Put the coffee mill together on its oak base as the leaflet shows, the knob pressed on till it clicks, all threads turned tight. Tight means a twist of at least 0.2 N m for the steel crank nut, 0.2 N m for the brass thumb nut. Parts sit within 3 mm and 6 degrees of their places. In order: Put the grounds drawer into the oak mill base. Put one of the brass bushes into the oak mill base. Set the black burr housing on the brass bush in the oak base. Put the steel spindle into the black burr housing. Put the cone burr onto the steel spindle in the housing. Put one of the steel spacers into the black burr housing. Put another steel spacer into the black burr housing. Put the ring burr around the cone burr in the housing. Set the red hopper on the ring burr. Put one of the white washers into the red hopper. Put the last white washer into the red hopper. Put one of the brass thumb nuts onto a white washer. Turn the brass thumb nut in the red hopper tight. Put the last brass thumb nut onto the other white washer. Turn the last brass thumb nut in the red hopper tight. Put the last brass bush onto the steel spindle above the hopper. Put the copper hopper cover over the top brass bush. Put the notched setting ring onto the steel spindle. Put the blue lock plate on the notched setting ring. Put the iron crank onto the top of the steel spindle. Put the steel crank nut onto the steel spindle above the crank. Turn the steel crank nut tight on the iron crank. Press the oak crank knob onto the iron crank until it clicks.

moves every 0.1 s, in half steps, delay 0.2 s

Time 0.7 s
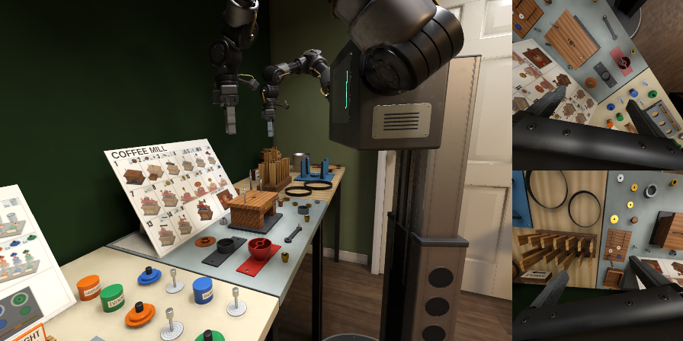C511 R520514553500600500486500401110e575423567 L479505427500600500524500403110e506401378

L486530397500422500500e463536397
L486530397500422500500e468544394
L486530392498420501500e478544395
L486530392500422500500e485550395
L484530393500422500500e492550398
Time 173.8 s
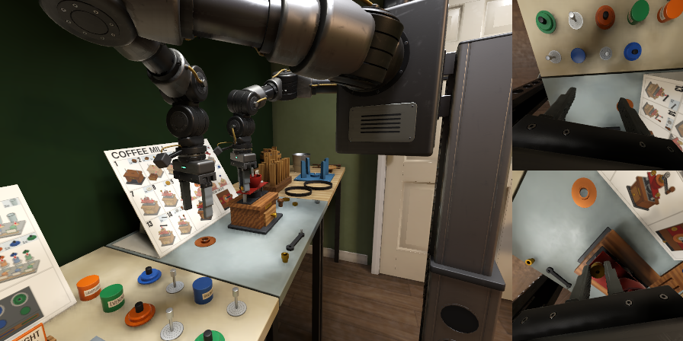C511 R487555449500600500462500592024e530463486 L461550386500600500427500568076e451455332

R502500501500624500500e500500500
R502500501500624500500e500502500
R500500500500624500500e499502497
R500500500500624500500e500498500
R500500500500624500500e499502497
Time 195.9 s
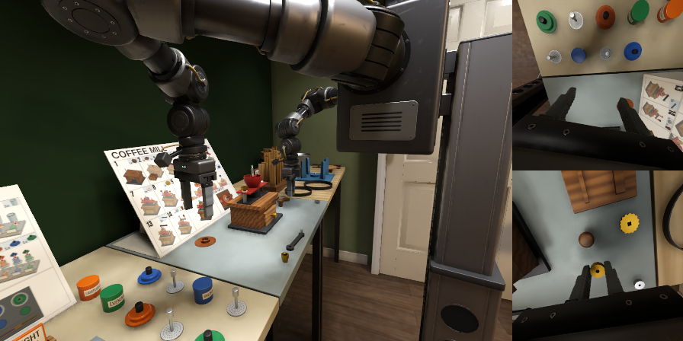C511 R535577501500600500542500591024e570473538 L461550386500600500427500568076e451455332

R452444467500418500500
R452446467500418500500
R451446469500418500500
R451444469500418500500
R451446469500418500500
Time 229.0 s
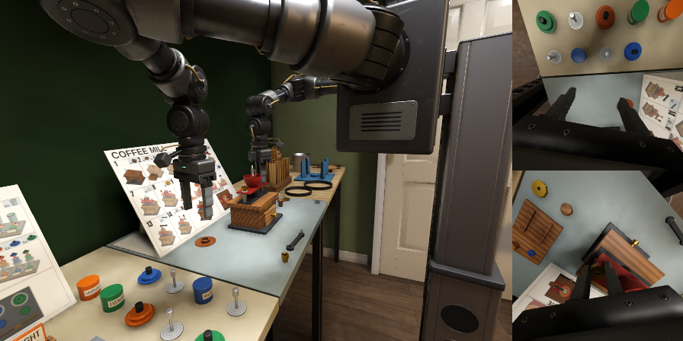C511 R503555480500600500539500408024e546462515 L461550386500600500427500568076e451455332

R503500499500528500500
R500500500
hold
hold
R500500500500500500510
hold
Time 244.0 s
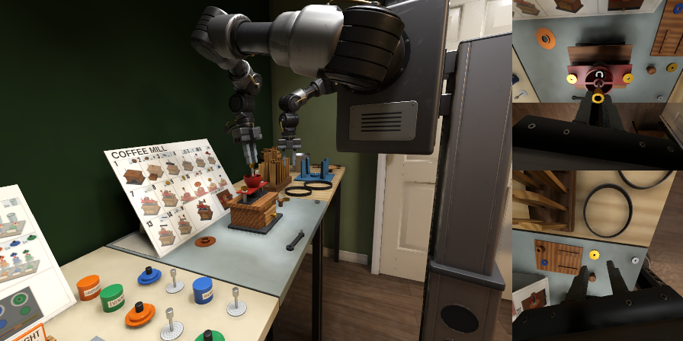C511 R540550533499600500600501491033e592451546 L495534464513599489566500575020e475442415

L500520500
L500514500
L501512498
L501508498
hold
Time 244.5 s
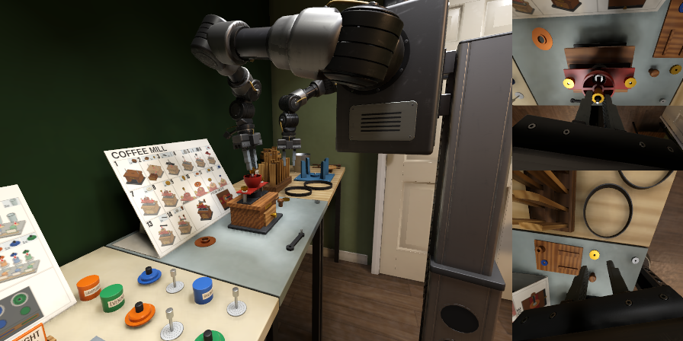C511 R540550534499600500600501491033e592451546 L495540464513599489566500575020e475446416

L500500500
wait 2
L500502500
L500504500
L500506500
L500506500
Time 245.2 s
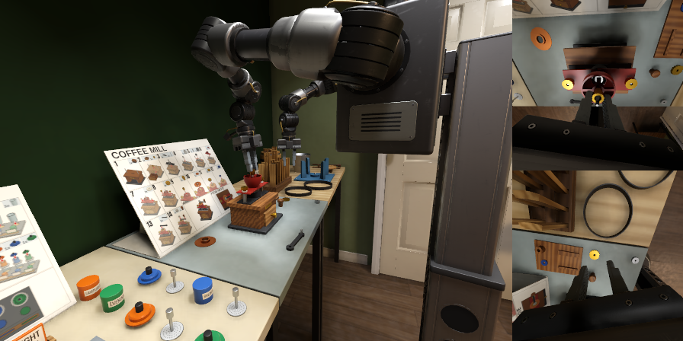C511 R540550533499600500600501491033e592451546 L495541464513599489566500575020e475447416

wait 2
L501502498
hold
L503502499
hold
L503504499
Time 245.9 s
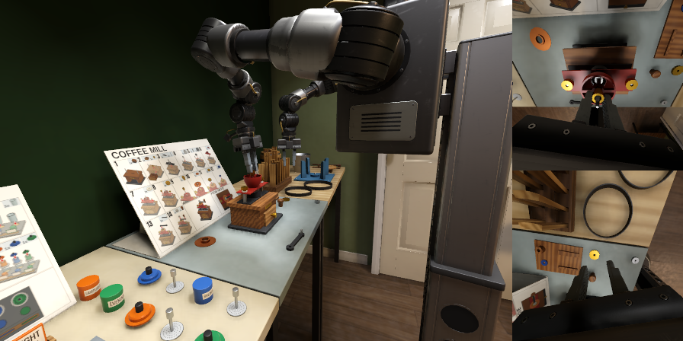C511 R540550533499600500600501491033e592451546 L495542464513599489566500575020e474447416

L501506498
hold
hold
L501504498
L501502498
hold
L502502497
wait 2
L500502500
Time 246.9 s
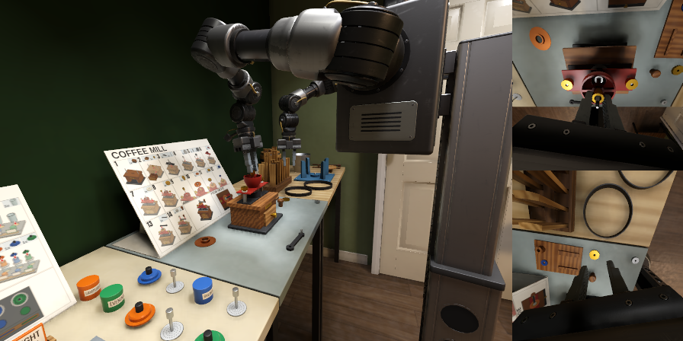C511 R540550533499600500600501491033e592451546 L495542464513599489566500575020e474447416

L500502500
hold
hold
L500510500
L500516500
L501514498
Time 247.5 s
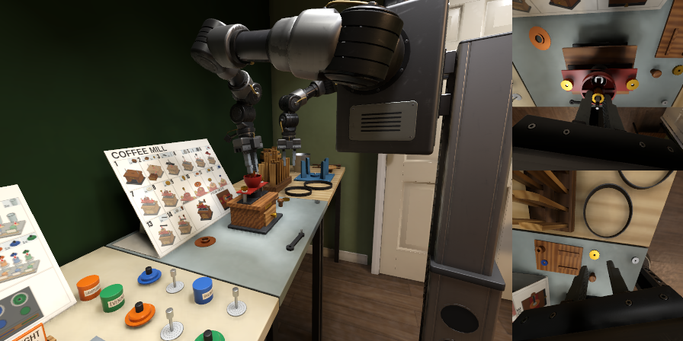C511 R540550533499600500600501491033e592451546 L495543464513599489566500575020e474448416

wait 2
L500500500
hold
L500500500500500500510
L500500500500500500509
hold
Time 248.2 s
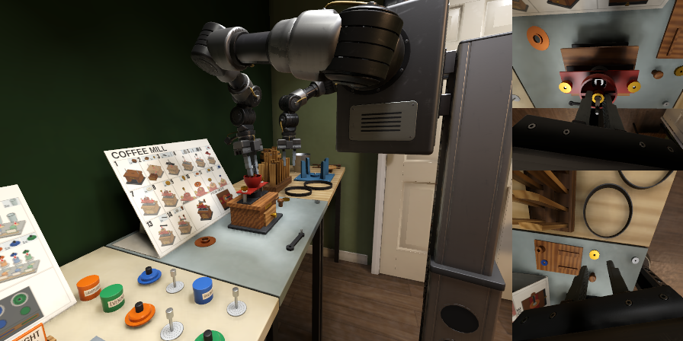C511 R540550533499600500600501491033e592451546 L495545464513599489566500575020e474450416

hold
L501492498e500488496
L501476498e503478495
L482460508502506501517e508466495
L452448522502518504500
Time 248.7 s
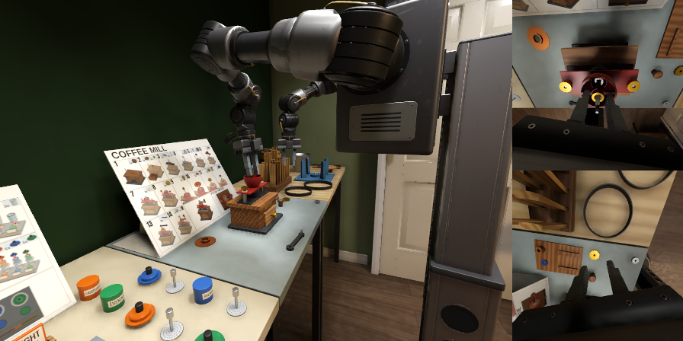C511 R540550534500600500600500491033e592451546 L495544464513599489566500575029e474449416

L423462528504526505500
L406496521504530505500
L405532495505532503500
L421558460507532504500
L439572434507530504500
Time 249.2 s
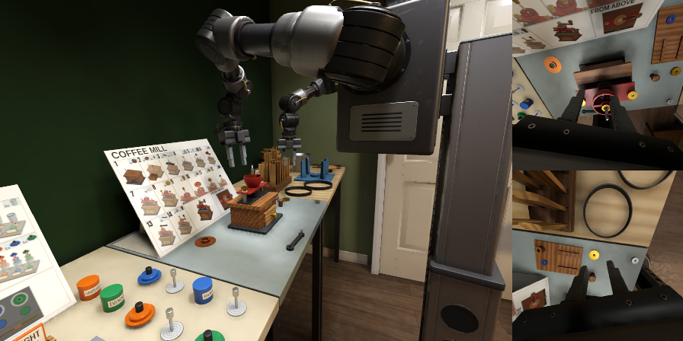C511 R540550534499600500600501491033e592451546 L479537468508599490579500561046e478442417

L453574419507530504500e437540437
L459574417507530504500e435550429
L461574421508530502500e441554428
L460574423506530501500e448558427
L461574421506532501500e453560423
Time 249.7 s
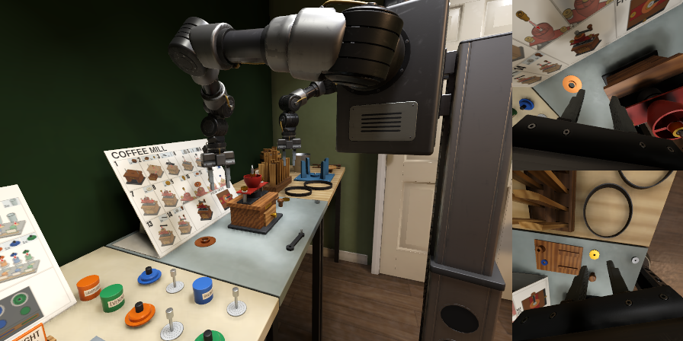C511 R540550533499600500600501491033e592451546 L464556451503600494593500537046e464451404

L463578425506532501500e461556428
L467586434506530501500e469570435
L476584451506522501500
L485572470503512502500
L493546489
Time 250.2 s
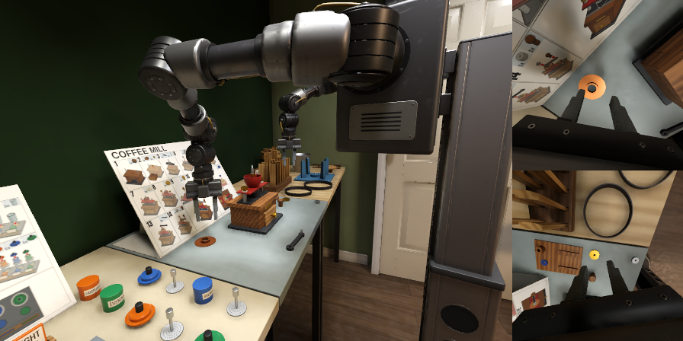C511 R540550533499600500600501491033e592451546 L455577432501600499600499510046e453467386

L499520497
hold
hold
hold
L498520499e501524498
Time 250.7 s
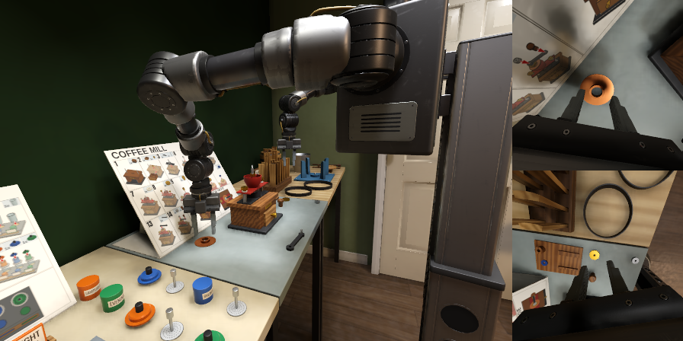C511 R540550534499600500600501491033e592451546 L454585429500600500600500507046e452475383

L497538501e503548499
L498536499
L498520499
L500508500
hold
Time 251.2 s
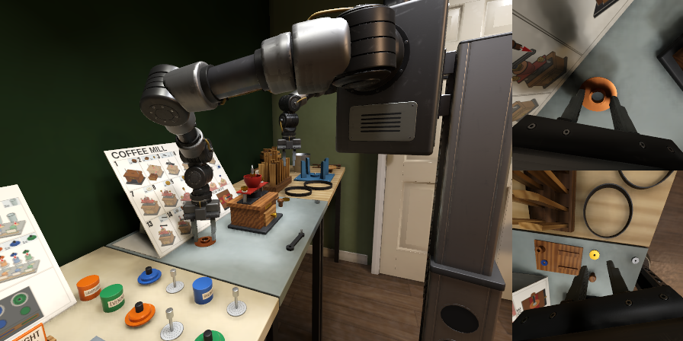C511 R540550534500600500600500491033e592451546 L453591429500600500600500507046e452481382

hold
L500500500500500500475
hold
hold
hold
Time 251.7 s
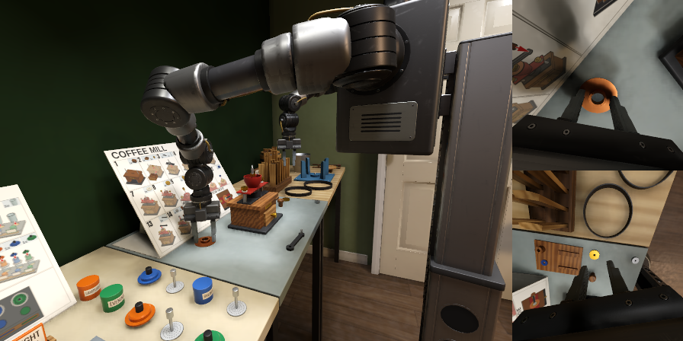C511 R540550533499600500600501491033e592451546 L453592429500600500600500507046e452482382

hold
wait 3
L500470500
L503440502
L516416516
L534410529
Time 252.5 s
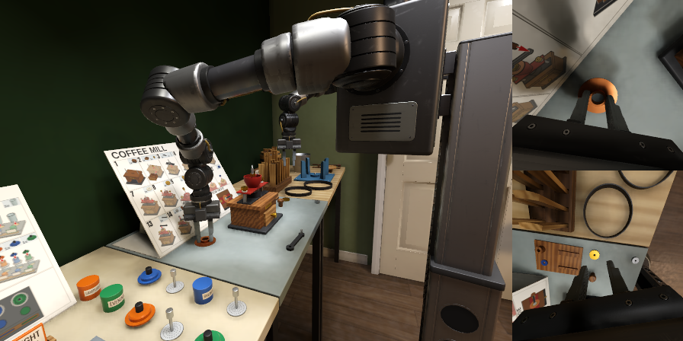C511 R540550534500600500600500491033e592451546 L453590429500600500600500507029e452481382

L540406538498500499500
L542406539
L540406538
L540406538
L540406538e519434527
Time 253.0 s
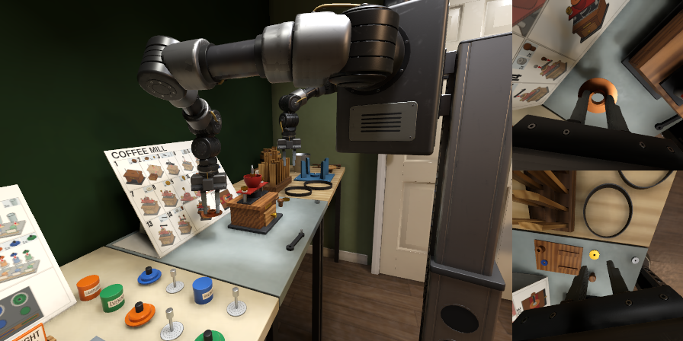C511 R540550534499600500600501491033e592451546 L460567436500600500600500507029e452466384

L540408538e522436529
L542410539e525438529
L547412542e530438532
L554424546e540438542
L564438552e548440552
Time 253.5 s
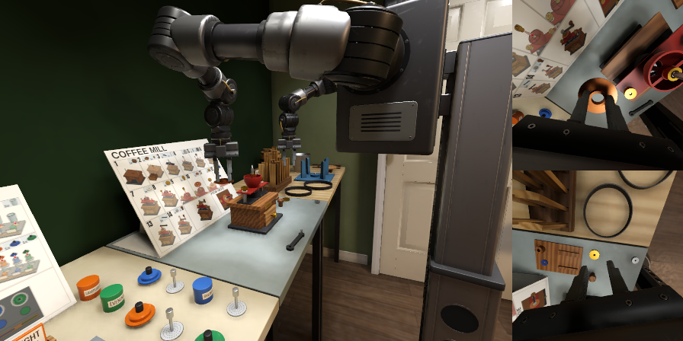C511 R540550533500600500600500491033e592451546 L471543446500600500600500507029e458450392

L577460558e551462563
L579484559e548484564
L565506548e537506555
L543516533
L521514515
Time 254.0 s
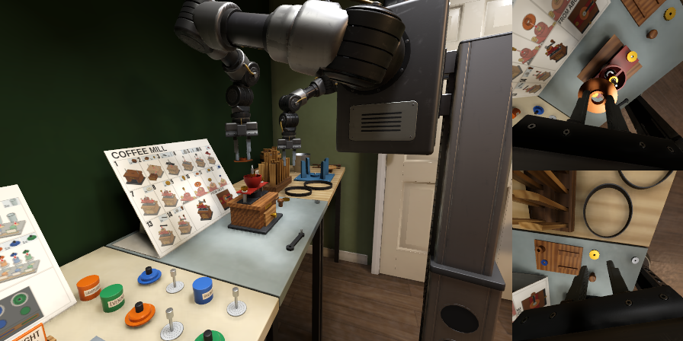C511 R540550533499600500600501491033e592451546 L489529460500600500600500507029e470438406

hold
hold
hold
hold
L501532498
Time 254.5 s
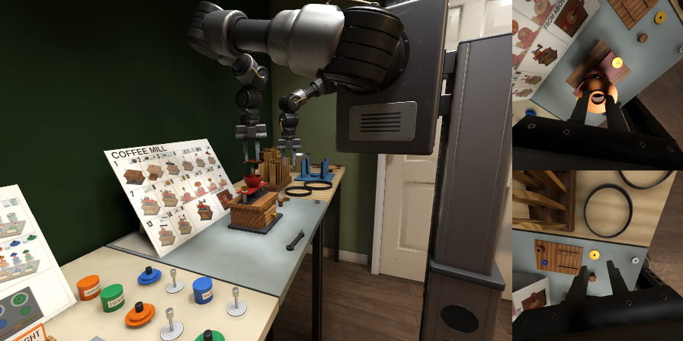C511 R540550533500600500600500491033e592451546 L495532464500600500600500507029e473440411

L500562496
L500554496
L498526499
L501508498
hold
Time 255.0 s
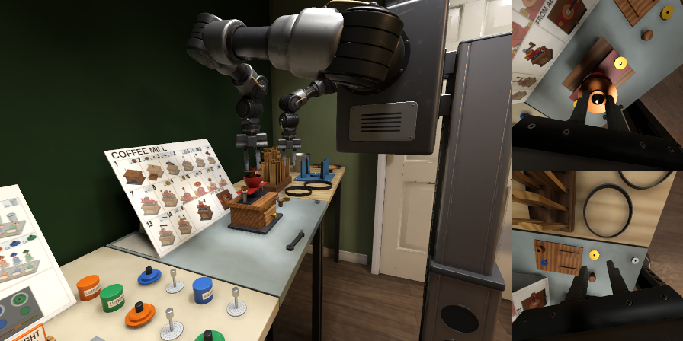C511 R540550534499600500600500491033e592451546 L495540464500600500600500507029e472446413

hold
hold
hold
L498502499511500502500
L498506499520500502500
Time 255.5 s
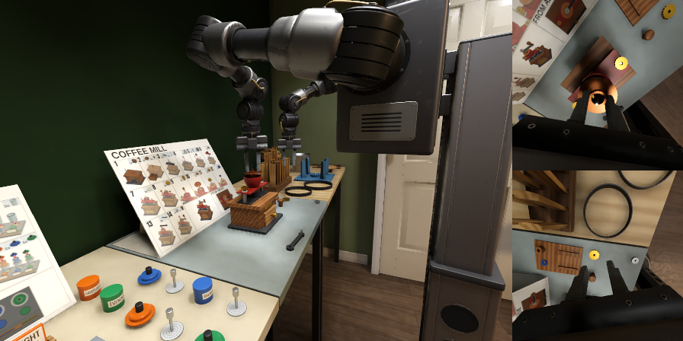C511 R540550533499600500600501491033e592451546 L495541464500600500600500507029e472447413

L499506497516500500500
L499504497
L501502503
hold
L500502504494500499500
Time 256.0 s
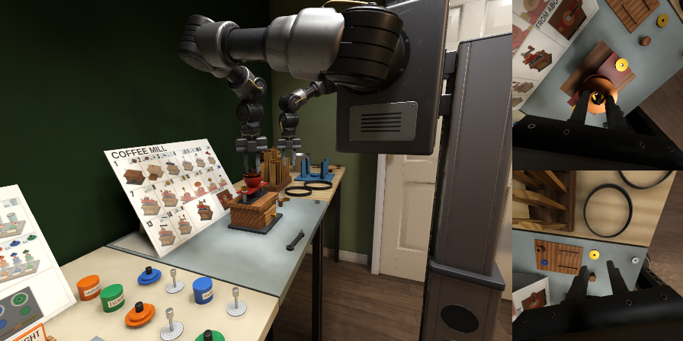C511 R540550533500600500600500491033e592451546 L495543463500600509600500507029e468449408

L500502500489500498500
L501504498488500500500
L501504498488500500500
hold
hold
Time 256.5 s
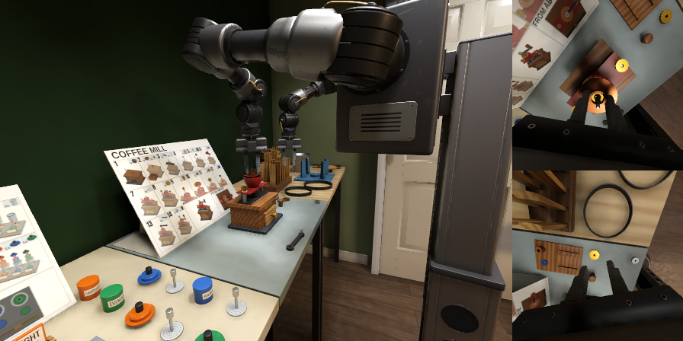C511 R540550533500600500600500491033e592451546 L495543464500600504600499507029e470449411

hold
hold
hold
hold
L500504500
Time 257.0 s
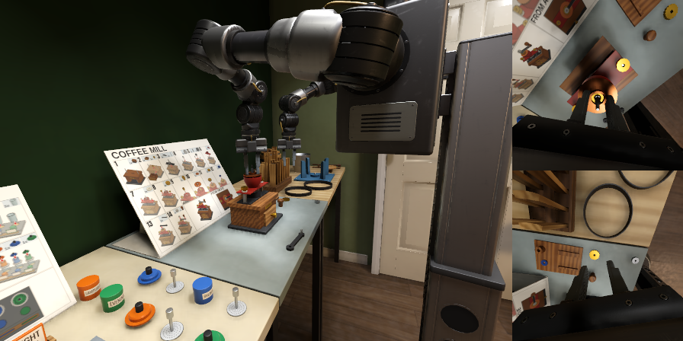C511 R540550533499600500600501491033e592451546 L495544464500600500600500507029e471449413

L500510500
hold
hold
hold
L500500500500500500510
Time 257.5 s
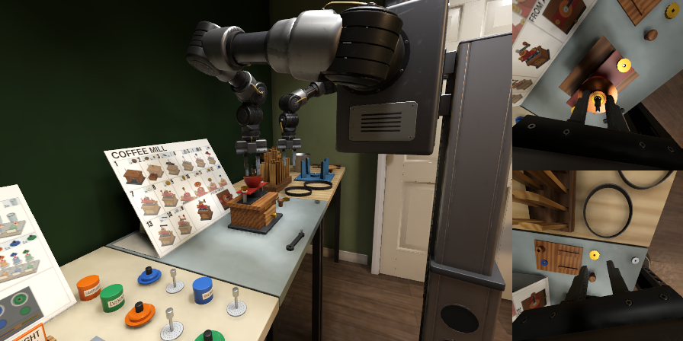C511 R540550534499600500600501491033e592451546 L495545464500600500600500507029e471450413

L500500500500500500509
hold
hold
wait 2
R496526463500466500518 L501488498
R490554427501434498500 L498474492500496500500
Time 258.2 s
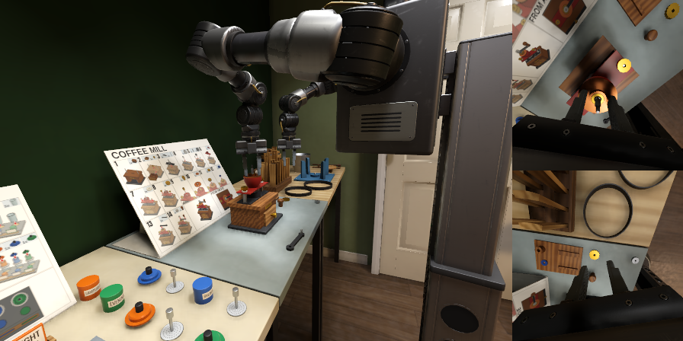C511 R540550533499600500600501491033e592451546 L495545464500600500600500507038e471450413

R490568408501418498500 L487472455500468500500
R487568413500418500500 L475480413500438500500
R485578435500418500500e453566486 L468486390500424500500e442492410
R483584469500418500500 L466488389500422500500e449494407
R486582524499418502500e494570499 L466496393498420499500e455490403
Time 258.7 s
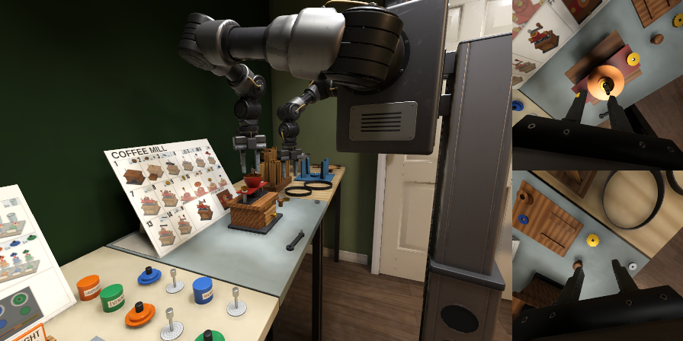C511 R538563518500600500591500543051e581459543 L492540456500600500596500529038e466448405

R489572566499422502500e512558507 L464504397498418499500e462484400
R494558569499450502500e515544506 L462514400498420499500e467494403
R497546547e510538503 L458520398498422499500e469512400
R498524520e508526502 L455526396500420500500e470524394
R498506503 L452530397500420500500e477528393
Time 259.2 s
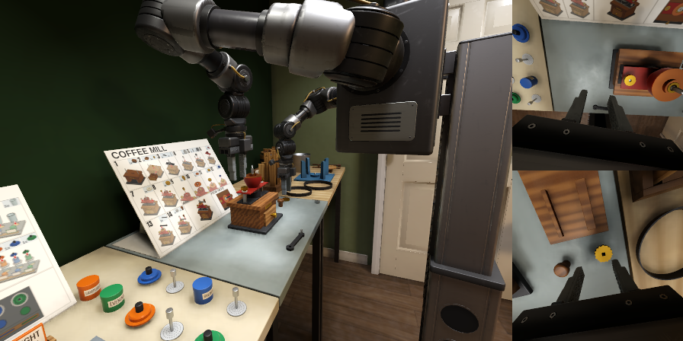C511 R534583523500600500546500589051e578475542 L483540428500600501553499585038e454445380

L453530400500422500500
L455528403498426499500
L464522423498452499500
L474516445
L488508470499498502500
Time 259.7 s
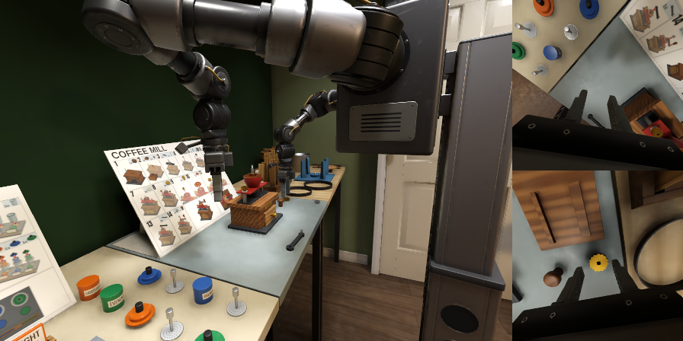C511 R534586525500600500545500589051e579478542 L470548402500600501485499599038e449452351

L496502491
hold
hold
hold
R499518502
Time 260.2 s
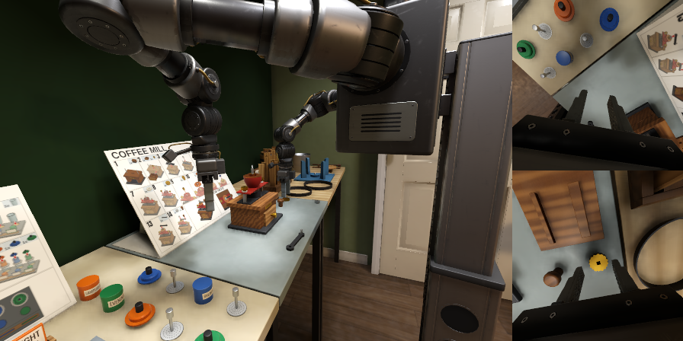C511 R534586526500600500545500589051e579478542 L467550394500600500477500597038e449455342

R501536503501498498500
R501536503 L500500500
R499520502
hold
R503502499
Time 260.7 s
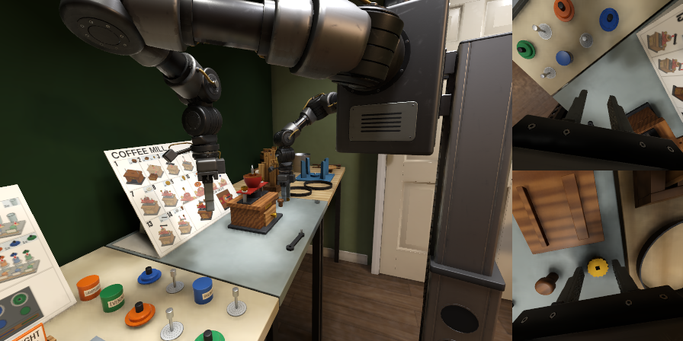C511 R534591526501600500544500590051e577482541 L467550394500600500477500597038e449455342

R501500498500500500476
hold
R500500500
hold
hold
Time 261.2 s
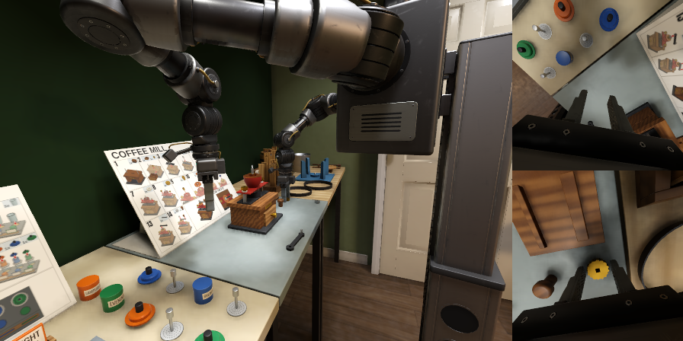C511 R534592526501600500544500590038e577482541 L467550394500600500477500597038e449455342

hold
R502470501
R498442496
R482424471
R469424442500500500500
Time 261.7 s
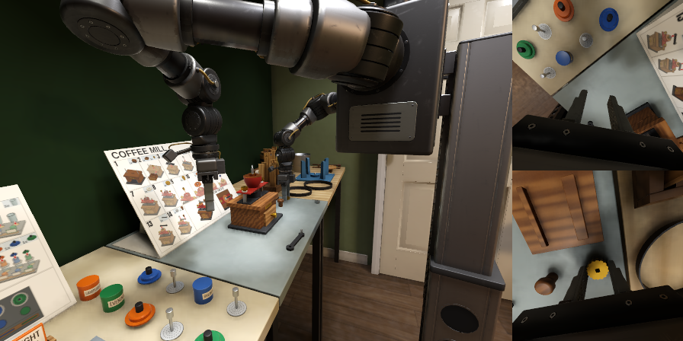C511 R534588526500600500544500590037e578481541 L467550394500600500477500597038e449455342

R459424429
R457426428e452450471 Le500498500
R457426428
R459426432
R460426430
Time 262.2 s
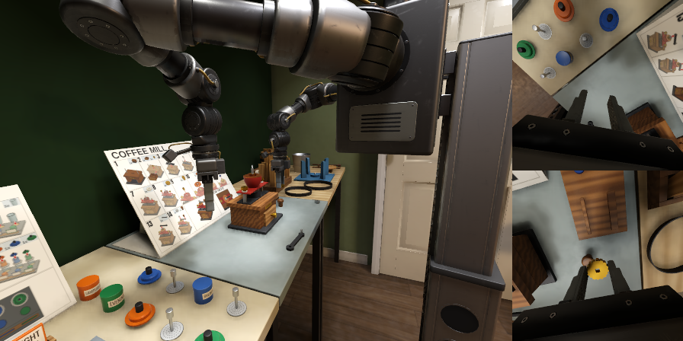C511 R525569511500600501544500590037e571469538 L467550394500600500477500597038e449455342

R460426430
R459426429
R457426428
R457426428e457442444
R459424429e462426438
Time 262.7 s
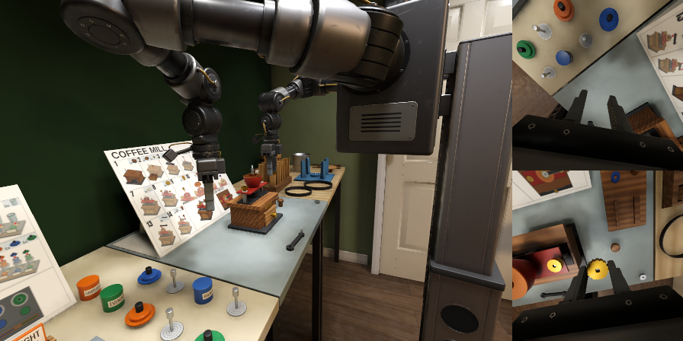C511 R514549493500600500544500590037e559457528 L467550394500600500477500597038e449455342

R459424429e465428433
R460428430e469444435
R457432428e468456432
R457444428e469458428
R467480443e474472438
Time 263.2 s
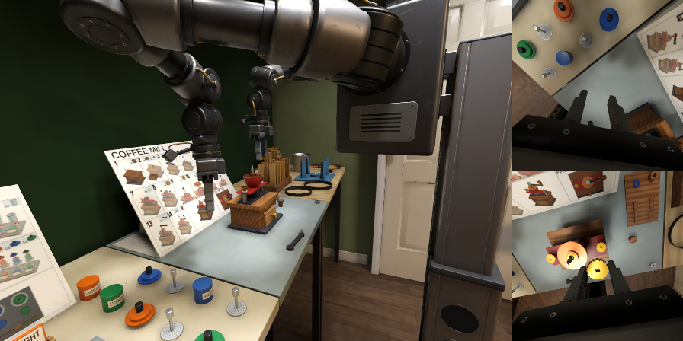C511 R503530474500600500544500590037e548441512 L467550394500600500477500597038e449455342

R481516465e479498462
R494524487e490510489
hold
hold
hold
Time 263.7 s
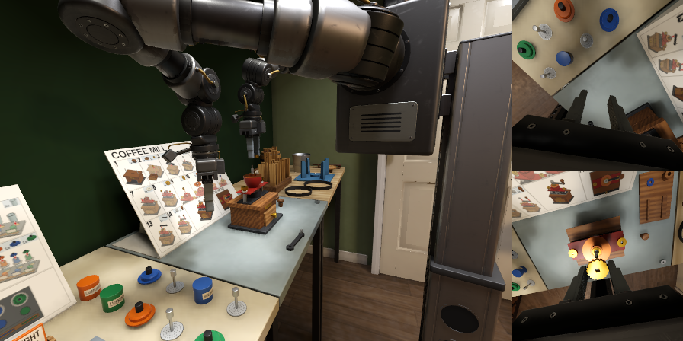C511 R497528463500600500544499590037e542436499 L466550394500600500477500597038e449455342

hold
hold
R490518501500504500500
R484534504500508500500
R488534505
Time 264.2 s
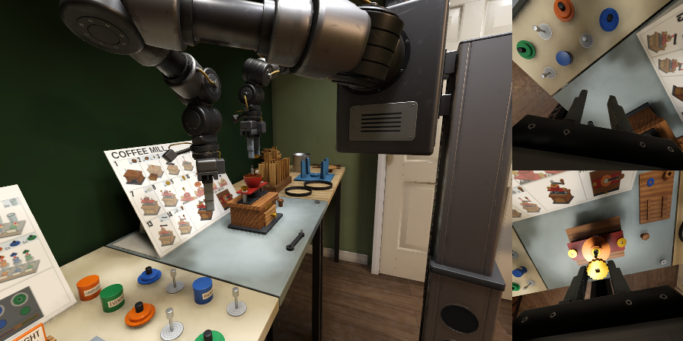C511 R497528464500600500544500590037e542436499 L467550394500600500477500597038e449455342

R493522503
R500514500
R503514499
R503512499
R500512500
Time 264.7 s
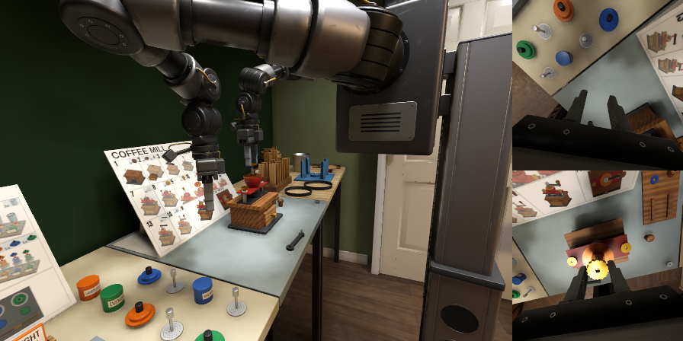C511 R494535464500600500547500588037e540441499 L467550394500600500477500597038e449455342

R499514502
R500514500
R501508498
hold
hold
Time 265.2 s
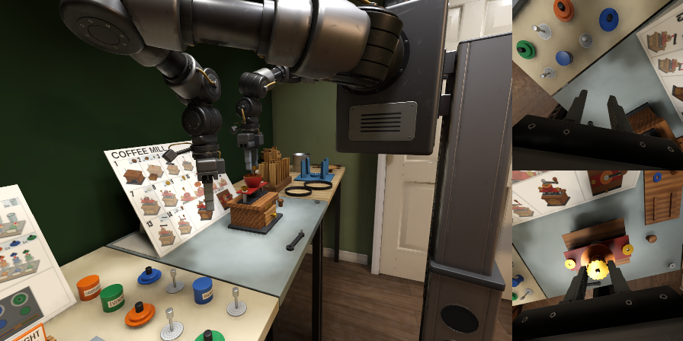C511 R494539464500600500547500588037e539444499 L467550394500600500477500597038e449455342

R500516500
R500528500
R500524500
hold
hold
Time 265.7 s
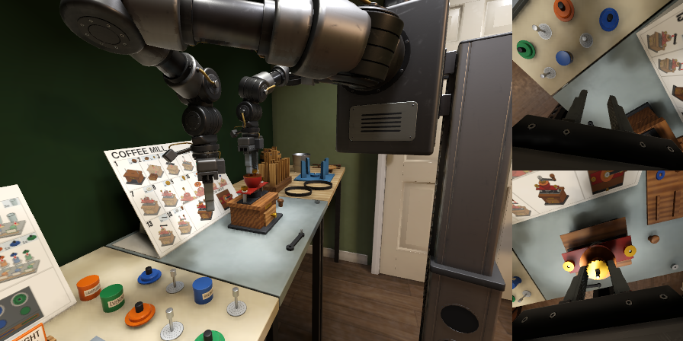C511 R494543464500600500547500588037e538447499 L467550394500600500477500597038e449455342

R502502501500500500510
R502502501500500500508
hold
R500500500
R500496500
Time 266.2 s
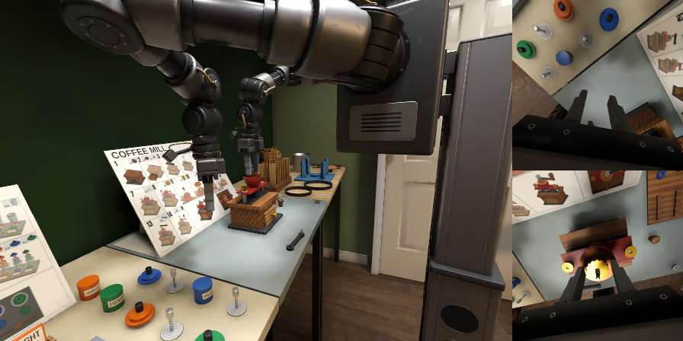C511 R495543464500600500547500588046e538447499 L467550394500600500477500597038e449455342

R500484500
R496472507501500503500
R473470537504498509500
R447478573509496517488
R442496598510496522500
